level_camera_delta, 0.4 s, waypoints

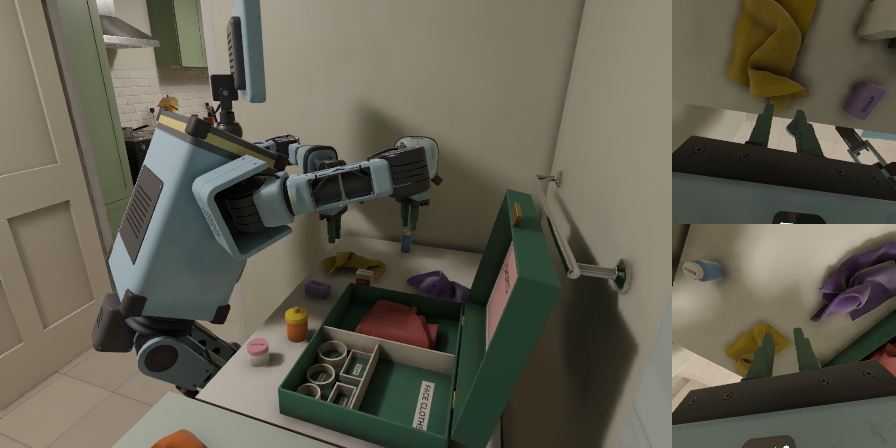R 218 422 1087, -1 100 1, 51 1 -86, 27. L -7 475 1116, 1 100 0, -41 0 -91, 28. Base. Camera 1389, 0 36 93, 100 0 0

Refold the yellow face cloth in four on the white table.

R481521481500468500500 L530510548500510500500 B500500500
